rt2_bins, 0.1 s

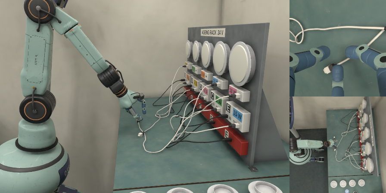R 384 99 865, 51 24 -83, -77 -31 -56, 26, tips 0 -21 146, 18 10 147, -18 11 147. Base. Camera 349 -893 1252, 6 96 -29, 100 -7 -4

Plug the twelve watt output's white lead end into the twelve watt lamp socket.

0 129 126 128 130 129 106 208 128 128 128 128 128 128 128 128 128 128 128 128
